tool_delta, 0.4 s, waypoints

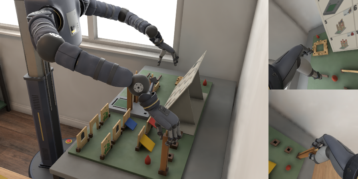R 125 607 756, 0 100 0, 93 0 -38, 17, tips 15 31 124, 21 63 126, 4 63 125, -13 57 122, -28 59 109. L 211 650 1518, 0 100 -1, -100 0 -9, 88, tips 15 5 125, 21 -97 127, 4 -99 125, -12 -100 122, -28 -100 105. Base. Camera 784, 1 48 88, 100 -2 0

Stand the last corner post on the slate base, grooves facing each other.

R500500495500500500485t502515495i500489497m500494498r500500500l500500500 L500500500500500500501t500500500i500496498m500499500r500499500l500499500 B500500500
